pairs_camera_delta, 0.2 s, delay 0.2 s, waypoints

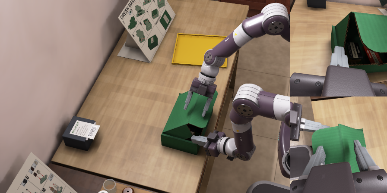R 201 54 1652, -30 91 30, -93 -35 14, 66. L 203 175 1663, -75 -10 66, 55 -65 52, 0. Base. Camera 1489, -7 -66 -75

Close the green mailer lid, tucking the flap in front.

R: position x=-1 y=-1 z=+0 rotation rx=+0.0 ry=+0.2 rz=+0.3 | L: position x=-2 y=+19 z=+21 rotation rx=-3.1 ry=+6.5 rz=+0.1 grip=+1 | base forward=+0 left=+0 turn_left=+0.0
